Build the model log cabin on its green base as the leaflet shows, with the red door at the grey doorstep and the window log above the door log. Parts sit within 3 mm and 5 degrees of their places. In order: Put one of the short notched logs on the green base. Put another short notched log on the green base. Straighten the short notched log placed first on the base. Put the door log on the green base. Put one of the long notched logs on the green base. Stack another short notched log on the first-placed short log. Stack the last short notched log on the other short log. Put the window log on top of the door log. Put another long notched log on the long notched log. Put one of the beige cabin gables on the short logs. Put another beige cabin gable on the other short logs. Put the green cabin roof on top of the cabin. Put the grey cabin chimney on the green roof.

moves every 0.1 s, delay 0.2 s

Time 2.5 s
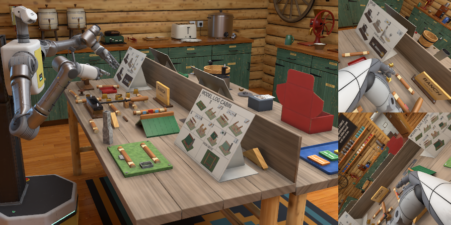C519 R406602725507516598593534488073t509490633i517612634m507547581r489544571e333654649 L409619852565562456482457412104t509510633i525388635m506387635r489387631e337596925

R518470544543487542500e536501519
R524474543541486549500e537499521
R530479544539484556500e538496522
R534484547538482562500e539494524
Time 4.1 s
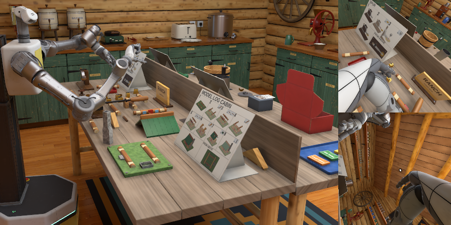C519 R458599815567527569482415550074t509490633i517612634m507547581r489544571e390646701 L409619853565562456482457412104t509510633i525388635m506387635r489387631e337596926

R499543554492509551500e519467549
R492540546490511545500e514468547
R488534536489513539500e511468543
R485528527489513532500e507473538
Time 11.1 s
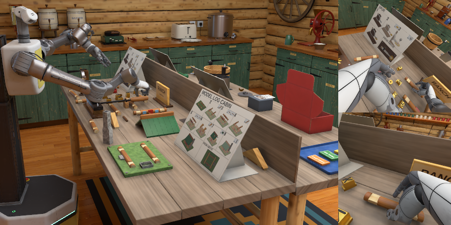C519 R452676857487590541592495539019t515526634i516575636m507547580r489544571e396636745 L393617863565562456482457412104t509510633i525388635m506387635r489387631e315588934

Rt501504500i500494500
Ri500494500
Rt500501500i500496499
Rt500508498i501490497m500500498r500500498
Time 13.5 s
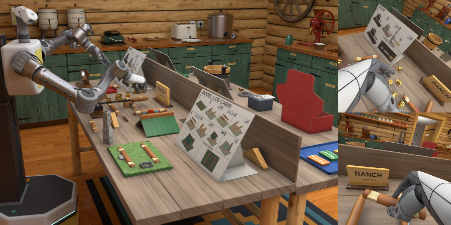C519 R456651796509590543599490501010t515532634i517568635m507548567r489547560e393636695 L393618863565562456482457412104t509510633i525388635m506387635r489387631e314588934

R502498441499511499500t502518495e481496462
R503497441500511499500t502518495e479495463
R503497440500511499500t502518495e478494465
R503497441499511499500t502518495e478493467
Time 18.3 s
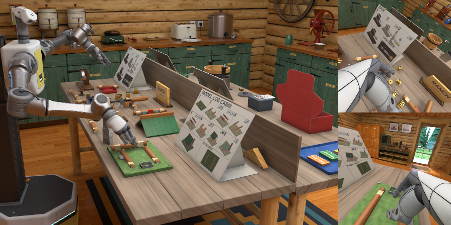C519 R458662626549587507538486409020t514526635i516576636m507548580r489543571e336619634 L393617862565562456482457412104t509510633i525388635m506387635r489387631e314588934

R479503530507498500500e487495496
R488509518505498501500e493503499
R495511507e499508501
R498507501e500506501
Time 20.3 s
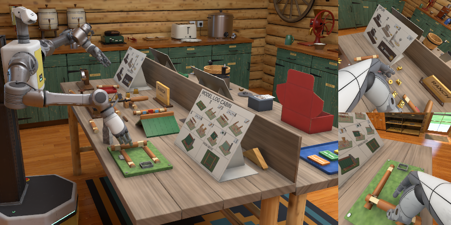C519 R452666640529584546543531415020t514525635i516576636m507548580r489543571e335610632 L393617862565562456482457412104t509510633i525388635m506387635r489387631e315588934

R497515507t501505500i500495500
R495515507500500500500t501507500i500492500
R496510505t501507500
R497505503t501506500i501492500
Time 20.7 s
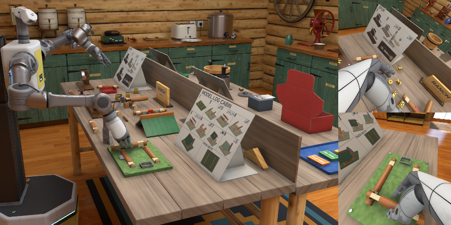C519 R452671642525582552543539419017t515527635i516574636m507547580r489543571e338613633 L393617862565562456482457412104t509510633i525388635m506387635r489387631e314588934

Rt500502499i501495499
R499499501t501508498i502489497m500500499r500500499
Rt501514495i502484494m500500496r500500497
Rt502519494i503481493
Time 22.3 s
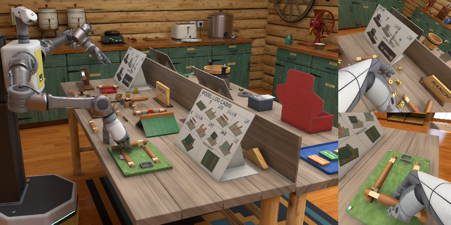C519 R452673643525582552543539419010t515532634i517568636m507548569r489545561e338614633 L393617862565562456482457412104t509510633i525388635m506387635r489387631e314588934

R506478488493500498500t502519494
R510482480488500496500t502519494
R513490476484501495500t502518495
R514495474482501494500
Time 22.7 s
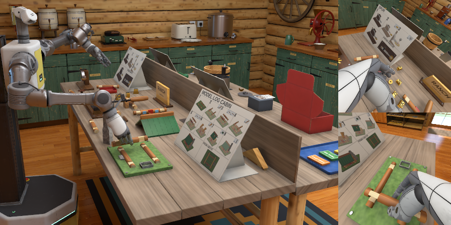C519 R454666640526584547543533416010t515532634i517568635m507549567r489547560e338611633 L393617862565562456482457412104t509510633i525388635m506387635r489387631e314588934

R514496473482501493500e509508504
R514496473482501493500t502519494e506508504
R514496473482501492500
R515497473483501492500
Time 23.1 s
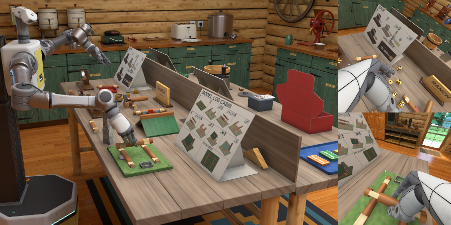C519 R460664628533591525544508411010t515532634i517567635m507549567r489547560e341612634 L393617862565562456482457412104t509510633i525388635m506387635r489387631e314588934

R515498473483501492500
R514501474483501492500
R512504477485501492500
R507510484489501494500
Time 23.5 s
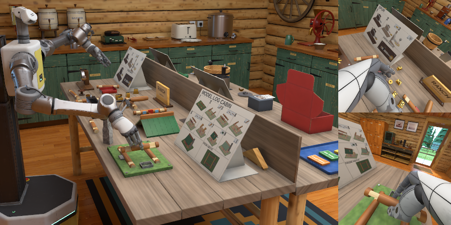C519 R467663616542590503543483411010t515532634i517568635m507549567r489547560e344617636 L393617862565562456482457412104t509510633i525388635m506387635r489387631e314588934

R503514493
R500512499498500498500
hold
hold
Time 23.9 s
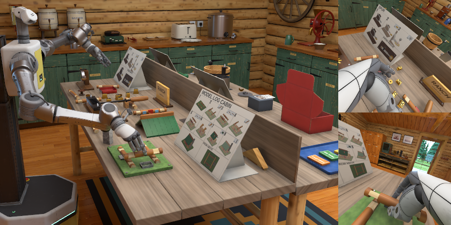C519 R470667610548587492541470414010t515532634i517567635m507549567r489547560e346625639 L393617862565562456482457412104t509510633i525388635m506387635r489387631e314588934

hold
hold
R499500501
R498502501
R498504501
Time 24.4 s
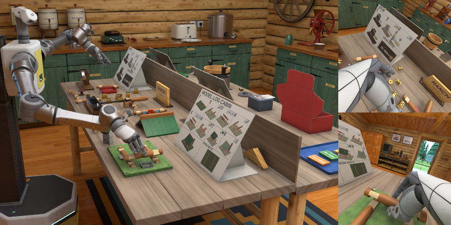C519 R470668610549587492541469414010t515532634i517567635m507549567r489547560e346626640 L393617862565562456482457412104t509510633i525388635m506387635r489387631e314588934

R499504501
R499504501
R499504501
R499505501
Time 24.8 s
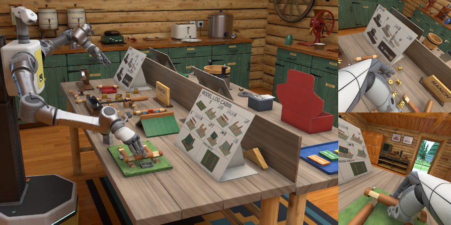C519 R470670610549587492541469414010t515532634i517567635m507549567r489547560e346628640 L393617862565562456482457412104t509510633i525388635m506387635r489387631e314588934

R499504501
R499502501
hold
hold
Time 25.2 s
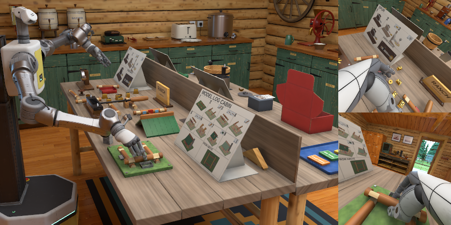C519 R470673610549587492541469414010t515532634i517567635m507549567r489547560e346629641 L393617862565562456482457412104t509510633i525388635m506387635r489387631e314588934

R499500500t502512497i501489497
Rt500503499i500497499
Rt500499500i500501500
R498499501
R498498501t500499500e502496499
R499496501t500499500i500501500
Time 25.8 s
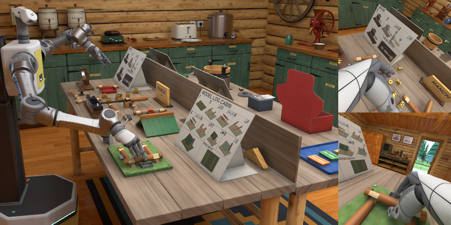C519 R470673610549587492541469414012t515531634i516569636m507549567r489547560e346630641 L393617862565562456482457412104t509510633i525388635m506387635r489387631e314588934

R499494502t499496500i500503500
R498492502t499494500i500507500m500499505r500498504
R498487502t499495500i500505500m500498508r500497507
R498481503500499500500t500500499i500501500m500498508r500497507
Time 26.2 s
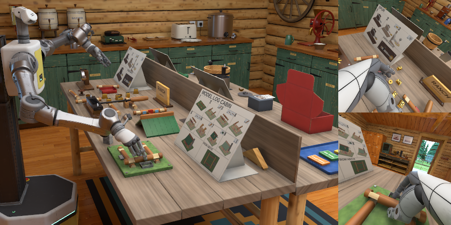C519 R470672610549587492541469414016t515528634i517572636m507549567r489547560e346628640 L393617862565562456482457412104t509510633i525388635m506387635r489387631e314588934

R495472511500496501500t500499500i500501500m499500506r500499506
R490466520499492501500t500501500m499500505r500500504
R485466533498487502500m499500502r500500503
R482470542498483503500m500500502e478462485
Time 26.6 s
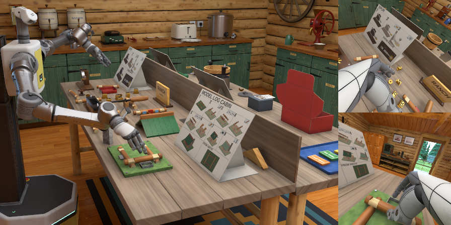C519 R469664613548587493544469416020t514525634i517575636m507547577r489544569e344624638 L393617862565562456482457412104t509510633i525388635m506387635r489387631e314588934

R480472546497481503500m500500502e480459487
R479473547497481503500e481458490
R479472547498481503500e483457492
R480473547498480503500e484454495
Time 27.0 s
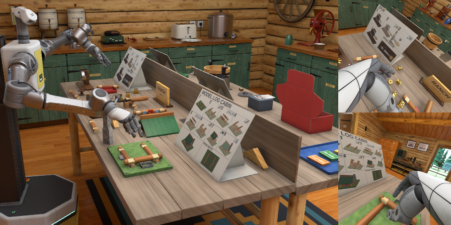C519 R463653627547588499560467427020t514526634i517577636m507547579r489544571e336609632 L393617862565562456482457412104t509510633i525388635m506387635r489387631e314588934

R480473547498480502500e487451499
R479472547497481502500
R480474545497482502500
R482477542498483502500e491473503
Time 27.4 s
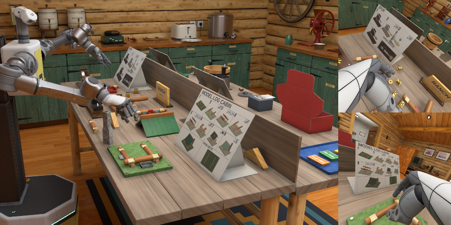C519 R454641649543590508580466450020t514526634i517577636m507547580r489544571e329591630 L393617862565562456482457412104t509510633i525388635m506387635r489387631e314588934

R486483532499486501500
R490488520499491500500
R494493509
R497496504500498500500
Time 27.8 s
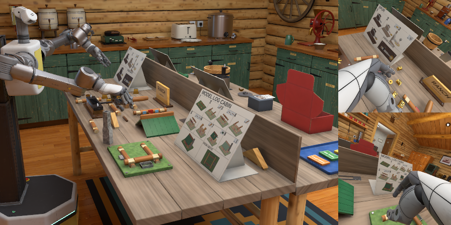C519 R448633664539591513589466469020t514526634i517577636m507547580r489544571e325580631 L393617862565562456482457412104t509510633i525388635m506387635r489387631e314588934

hold
hold
hold
hold
R498499499
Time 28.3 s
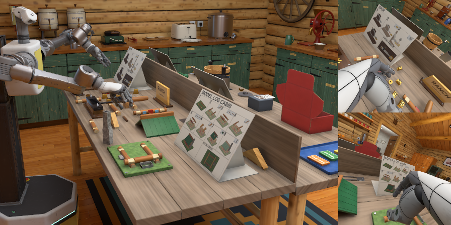C519 R447632666539591514590466471020t514526634i517577636m507547580r489544571e324580630 L393617862565562456482457412104t509510633i525388635m506387635r489387631e314588934

hold
R498499500
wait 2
R498499500
Lm500501500
Li497500500m499516499r500509501
Li494500500m498543486r499540495
Li493500500m500559462r500566467
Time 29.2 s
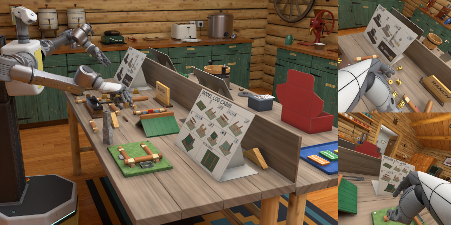C519 R447632665539591514590466471020t514526634i517577636m507547580r489544571e323581630 L393617862565562456482457412104t509510633i525388635m506387635r489387631e315588934

Li494500500m501547449r500557446
Lm502523460r502529451
Lr501506473
Lm500501494
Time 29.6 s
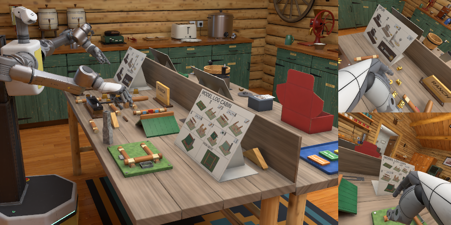C519 R447632665539591514590466471020t514526634i517577636m507547580r489544571e323581630 L393617862565562456482457412077t509510633i518388634m506447600r488452602e315588934

Lr500500494
Lr500499496
hold
hold
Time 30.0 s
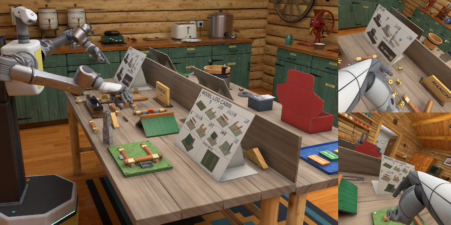C519 R447632665539591514590466471020t514526634i517577636m507547580r489544571e323581630 L393617862565562456482457412074t509510633i516388634m506453580r489457574e315588934

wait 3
L498501498499501501500
L496503494496502502500
L494505489493504504500
L492506484490505505500
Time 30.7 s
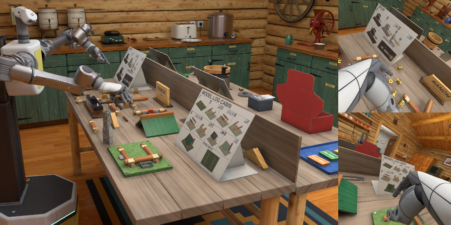C519 R447632665539591514590466471020t514526634i517577636m507547580r489544571e323581630 L392618862564562455482456412074t509510633i516388634m506453580r489456571e315588934

L489507479487506507500e498506501
L487506474484507508500e496505502
L485503469480508509500e495507502
L483500465476509510500e494511502
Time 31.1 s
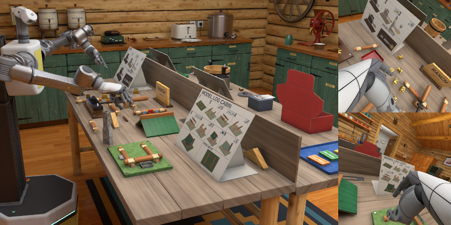C519 R447632665539591514590466471020t514526634i517577636m507547580r489544571e323581630 L389620855557560444480444420074t509510633i516388634m506453580r489456571e314591934

L482493463472508511500e493511502
L483485463468507511500e491512502
L486475465464505511500e490513503
L491465469461502511500e488514503
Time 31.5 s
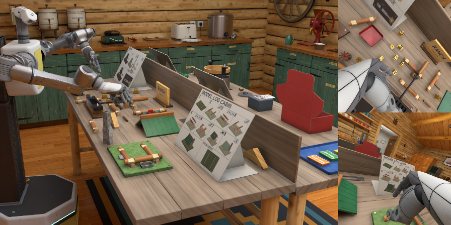C519 R447632665539591514590466471020t514526634i517577636m507547580r489544571e323581630 L382619838541542419484416448074t509510633i516388634m506453580r489456571e312594935

L499456477457498511500e489516501
L509448488455493512500e487516502
L521444503453488512500e485518502
L534445521452483513500e485519501
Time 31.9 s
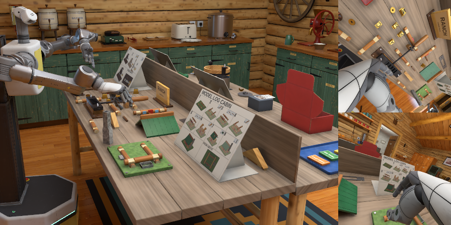C519 R447632665539591514590466471020t514526634i517577636m507547580r489544571e323581630 L379605826536505407496400493074t509510633i516388634m506453580r489456571e309598935

L547452541452478515500e484521501
L557464561453472517500e483522501
L562482581455466519500e482522500
L563506598458462523500e481520500
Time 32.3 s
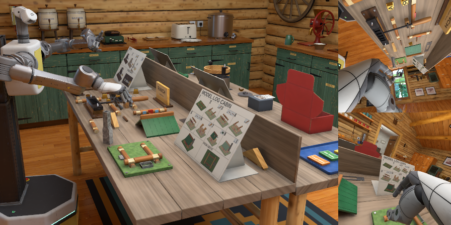C519 R447632665539591514590466471020t514526634i517577636m507547580r489544571e324581630 L396579837564457436509422562074t509510633i516388634m506453580r489456571e303603936

L557533610461459527500
L546560617465458531500e480519499
L529578618470458533500e482517498
L511587611476460534500e483511499
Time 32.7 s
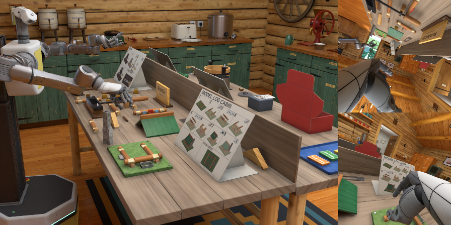C519 R447632665539591514590466471020t514526634i517577636m507547580r489544571e323581630 L422585880594467503485468593074t509510633i516388634m506453580r489456571e295609936

L495579602482463532500e488508499
L485564590487469530500e494505499
L478550575491477529500e496500500
L472543560491484528500e499499500
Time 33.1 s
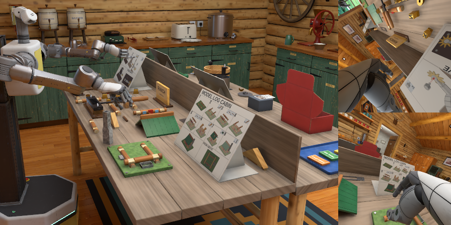C519 R447632666539591514590466471020t514526634i517577636m507547580r489544571e323581630 L426620926582518554449481584074t509510633i516388634m506453580r489456571e288614936

L468539545490490528500e500499500
L465535530489495527500e501496501
L464530517488500525500e501496501
L465524505486504522500e502495501
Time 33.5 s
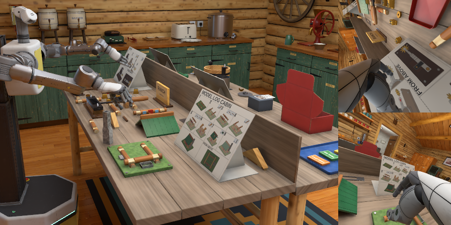C519 R447632666539591514590466471020t514526634i517577636m507547580r489544571e324580630 L414639949558552563443471577074t509510633i516388634m506453580r489456571e286613936

L467517496485508519500e500497500
L468512489484510516500e500498500
L471506484484512513500
L474500482484513511500
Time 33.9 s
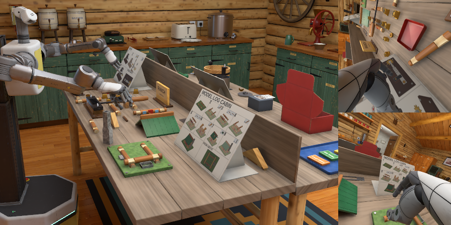C519 R447632666539591514590466471020t514526634i517577636m507547580r489544571e323581630 L399650950544577546458472586074t509510633i516388634m506453580r489456571e284612936

L478496481485514508500
L480493481486514505500
L482491483488513503500e503496501
L485490485489511502500e503495501
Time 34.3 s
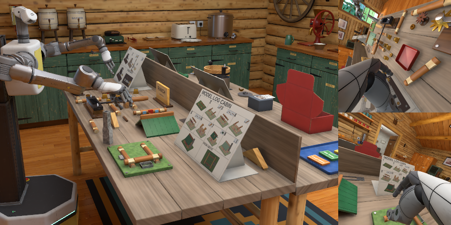C519 R447632666539591514590466471020t514526634i517577636m507547580r489544571e324580630 L389651941539589521478487597074t509510633i516388634m506453580r489456571e284611936

L488490487491510501500e502499500
L491491489492508500500e502500500
L493493492494506500500
L495494495496504500500
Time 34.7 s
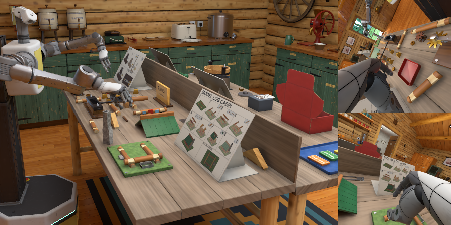C519 R447632666539591514590466471020t514526634i517577636m507547580r489544571e324581630 L384647934540592502493500600074t509510633i516388634m506453580r489456571e283610936

hold
hold
hold
hold
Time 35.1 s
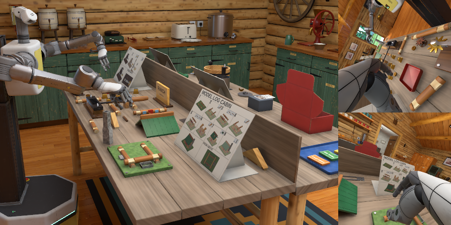C519 R447632666539591514590466471020t514526634i517577636m507547580r489544571e323581630 L383646932540592496498505600074t509510633i516388634m506453580r489456571e283610936

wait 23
Re502504500
Re499508498
Re500513498 Lt500497501i500504501
R498499505500499500500e502509499 L499498500500498500500t501494501i500509502
R497500514499497501500e504501500 L498497501499496500500t501491501i500512501
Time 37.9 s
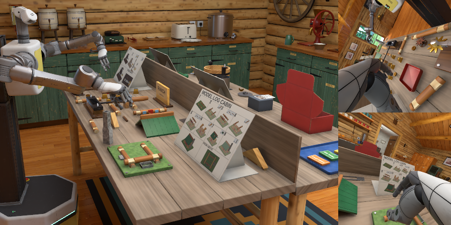C519 R447632666539591514590466471020t514526634i517577636m507547580r489544571e323583630 L383646932540592496498505600074t509510633i516388634m506453580r489456571e284610936

R495502527497494501500e510491503 L497494502497491501500t502490500i500512500
R494504541496491501500e516488505 L497492503495487502500t502491500i500510500
R494504550496489501500e521499505 L497490504494484502500t502491500i500510500
R493505554496488501500 L497491504493482502500t502491500i500510500
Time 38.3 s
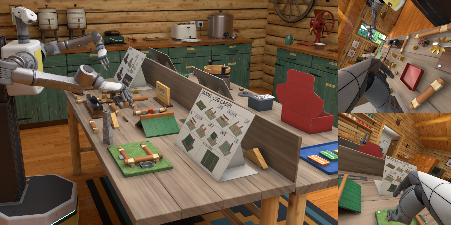C519 R446633671537592514591466476020t514526634i517577636m507547580r489544571e325584630 L382645933539592497491507599058t510501634i516401636m506453580r489456571e282609936

R493506557496488501500 L496489504493481501500t502490500i500511500
R493506558495487501500 L496489504493482500500t502490500i500511500
R493506558495487501500 L496489504493482500500t502490500i500511500
R493506558495487500500 L497490504493481499500t502491500i500505500e480496497
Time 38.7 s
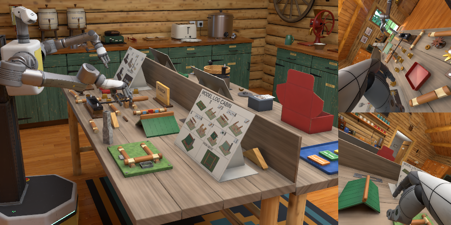C519 R444636693534593513594467492020t514526634i517577636m507547580r489544571e333589631 L381641935537593498467515593041t512490634i516413635m506453580r489456571e275606936

R492506558496487500500 L496489504493481499500t501492500i500504500e478496496
R492506558496487500500 L495489504493482498500t499502500i500503500e479497496
R493506557496487500500 L496489504493483498500t500493498i501514497m500500498r500500498e481501496
R493506557495487500500 L496491503494483498500t500499500i500501500m500499500r501500500e483501496
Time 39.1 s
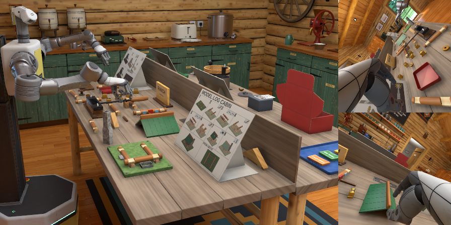C519 R441638717531594512594467512020t514526634i517577636m507547580r489544571e348605636 L380637937538593499444524579025t514478634i516422636m506453580r489456571e267604935

R493505557495488499500 L497491502495486497500t500499500i500499500m500500501r500500501e485500496
R492506557495488499500 L497494501497491498500t500500501i499493501r500500501e489500497
R493506557495487499500 L498496500498495499500
R493506557495487500500 Lt500498500
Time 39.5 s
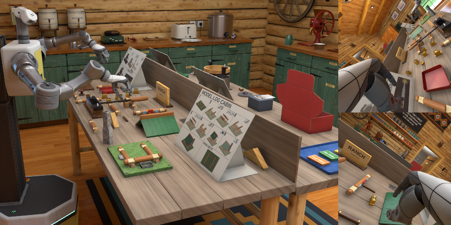C519 R438641741530595510590469531020t514526634i517577636m507547580r489544571e364617647 L379633938540591499428532561021t514476634i517426635m506453580r490456571e259604933

R493506557496487500500
R493506557495487500500e534509543
R493506556495488499500e532506545
R492505556495488499500e529505546
